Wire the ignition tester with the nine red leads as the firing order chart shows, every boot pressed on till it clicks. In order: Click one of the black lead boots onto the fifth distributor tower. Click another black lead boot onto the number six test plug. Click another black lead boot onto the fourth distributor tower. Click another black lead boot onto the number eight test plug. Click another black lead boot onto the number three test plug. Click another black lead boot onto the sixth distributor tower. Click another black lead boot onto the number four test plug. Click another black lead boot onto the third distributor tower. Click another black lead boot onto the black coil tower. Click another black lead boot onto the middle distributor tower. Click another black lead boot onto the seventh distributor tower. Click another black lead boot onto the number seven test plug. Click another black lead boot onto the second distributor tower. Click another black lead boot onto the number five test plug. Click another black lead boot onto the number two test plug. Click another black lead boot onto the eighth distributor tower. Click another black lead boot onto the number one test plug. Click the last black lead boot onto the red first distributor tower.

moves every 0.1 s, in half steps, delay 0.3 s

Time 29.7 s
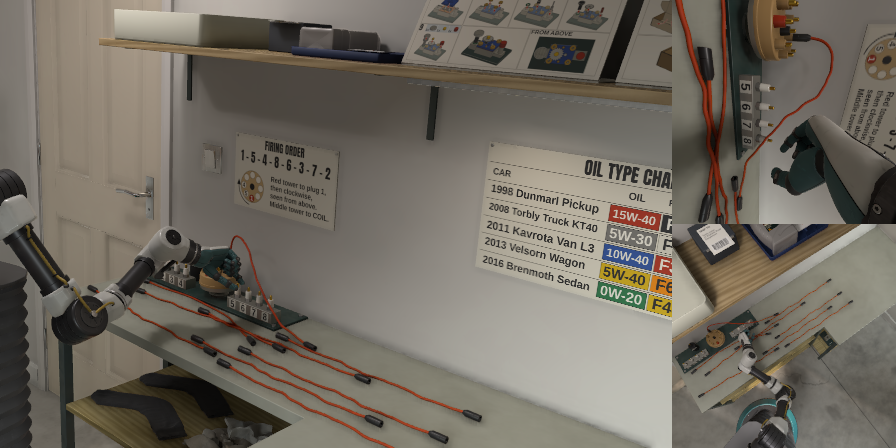C515 R443669723579559482528493596014t515527624i515568626m507543574r490540566l478539560e364668644

B471468541
B472470538
B475473535
B478477530
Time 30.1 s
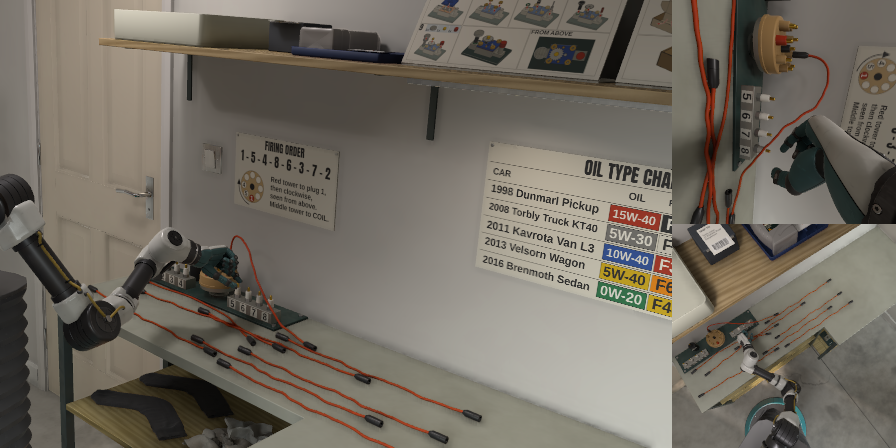C515 R441668726580559492515493599014t515527624i515568626m507543574r490540566l478539560e373668638

B482482524
B487487517
B493492510
hold
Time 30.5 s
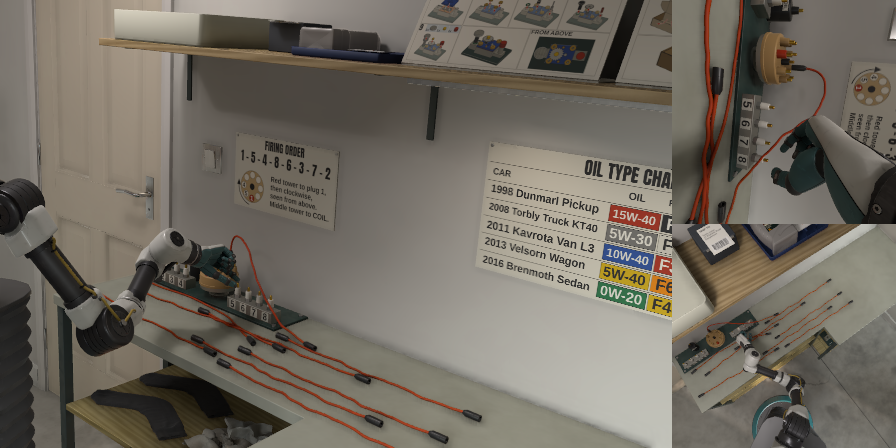C515 R440668728581559500505493600014t515527624i515568626m507543574r490540566l478539560e381669634

hold
hold
hold
hold
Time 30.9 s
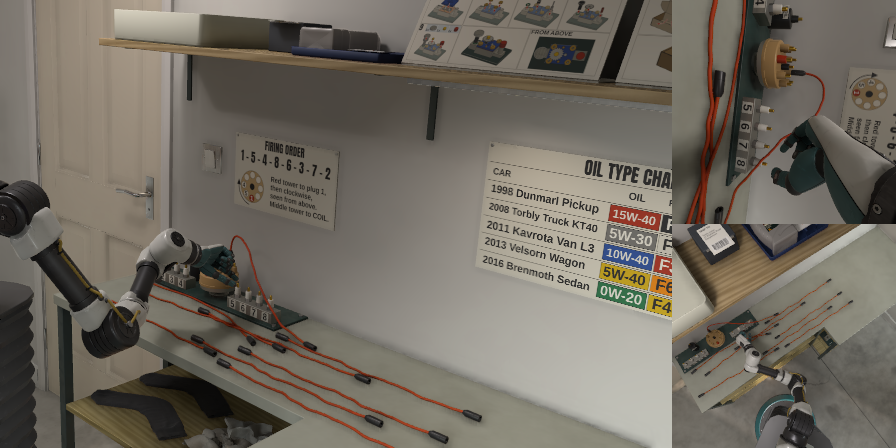C515 R439668729581559503501493600014t515527624i515568626m507543574r490540566l478539560e384669632

R513498491500504500500
R527500482500508500500
R554504468500516502500
R575508457499526504500
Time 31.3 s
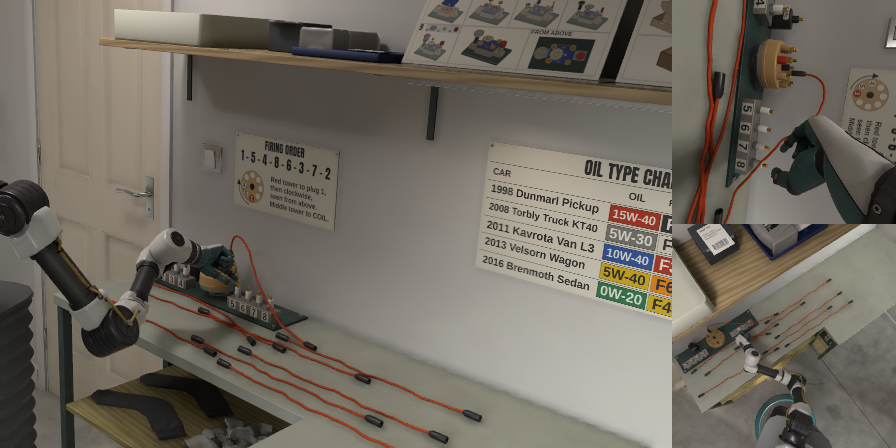C515 R439669729581559503501493600014t515527624i515568626m507543574r490540566l478539560e384669632

R589508451499536504500
R589508451499540504500
R586508454499540506500
R583508457499540506500
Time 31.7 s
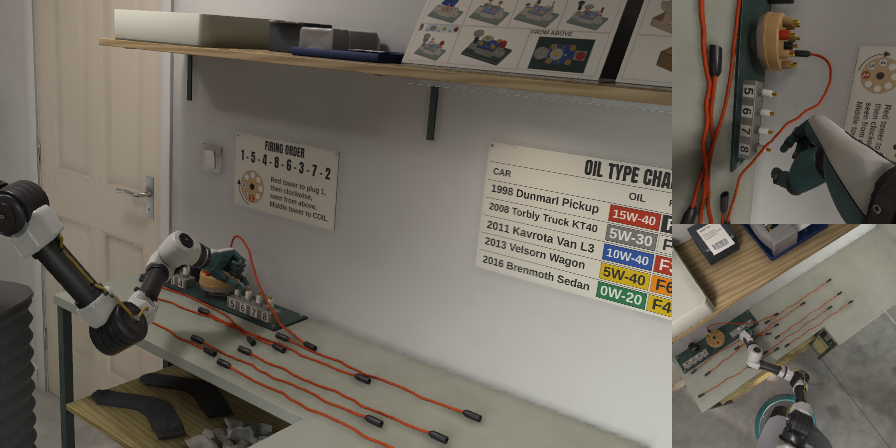C515 R449670724580560494512494599014t515527624i515568626m507543574r490540566l478539560e391664629

R584508455499542506500
R584508455499542504500
R587512452497542503500
R587520452497540503500
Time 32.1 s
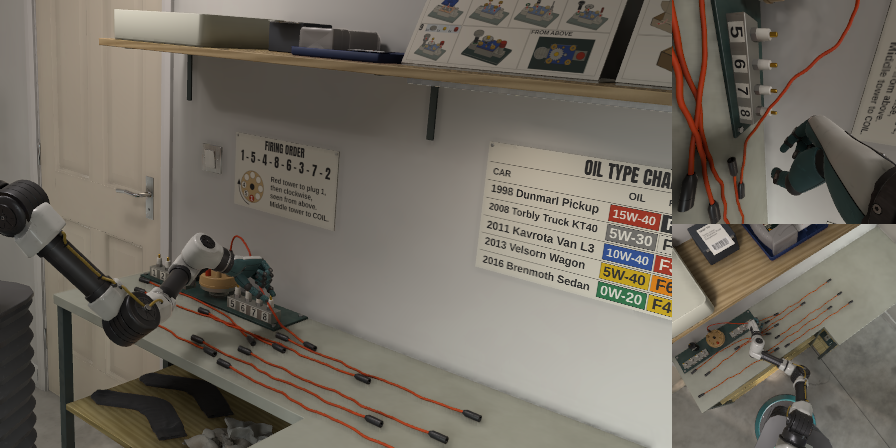C515 R467673713573563473538495592014t515527624i515568626m507543574r490540566l478539560e396659631

R581538457499536504500
R567554464499530504500
R537554478500518502500
R513542491
